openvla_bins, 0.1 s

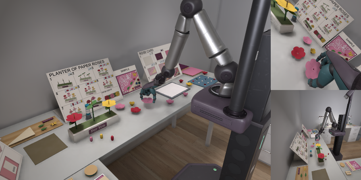R 78 61 1214, 0 90 44, -88 -21 43, 44, tips 15 6 124, 15 86 125, 7 43 72, -10 40 64, -22 39 58. Base. Camera 645, -2 -90 -44

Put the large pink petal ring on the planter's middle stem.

116 122 115 128 124 127 108 128 128 128 128 128 128 128 128 128 128 128 128 128 128 128 128 128 128
